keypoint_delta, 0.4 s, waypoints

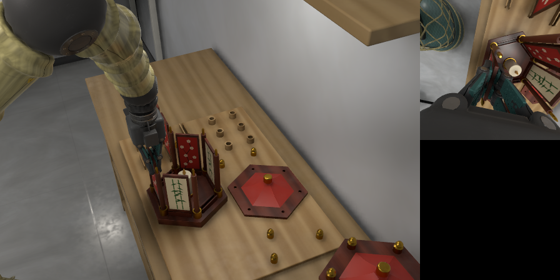R -186 796 855, 0 100 0, 93 0 37, 5. Base. Camera 974, -3 65 76, 100 5 0

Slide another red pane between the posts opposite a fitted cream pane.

R500518500504500501495500498 B500500500
